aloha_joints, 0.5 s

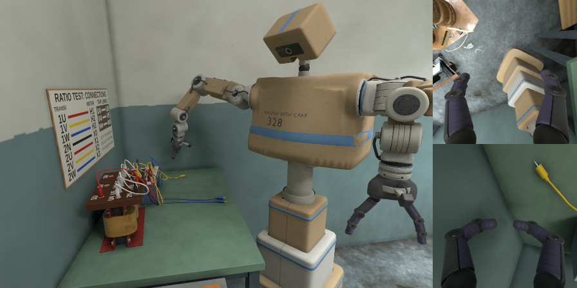R joints 24 108 -78 94 -44 -20 55, 59 -775 128, -19 -52 -84, 81 40 -43, 26, tips 0 -21 130, 0 21 130. L joints 102 60 -104 141 -83 1 -71, 251 330 182, 0 0 -100, 47 -88 0, 126, tips 0 75 146, 0 -74 147. Torso joints 532. Base. Camera 880 400 531, -69 -69 -23, -70 71 -3
[1.786, 1.056, -1.813, 2.469, -1.452, 0.012, -1.247, 1.00, 0.000, 0.075, 0.146, 0.000, -0.074, 0.147, 0.412, 1.881, -1.358, 1.649, -0.771, -0.341, 0.963, 0.20, 0.000, -0.021, 0.130, 0.000, 0.021, 0.130, 0.532, 0.000, 0.000, 0.000]

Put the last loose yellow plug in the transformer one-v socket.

[1.785, 1.055, -1.813, 2.470, -1.452, 0.011, -1.246, 1.00, 0.000, 0.075, 0.146, 0.000, -0.074, 0.147, 0.461, 1.738, -1.326, 1.450, -0.964, -0.291, 1.441, 0.20, 0.000, -0.021, 0.130, 0.000, 0.022, 0.130, 0.532, 0.000, 0.000, 0.000]
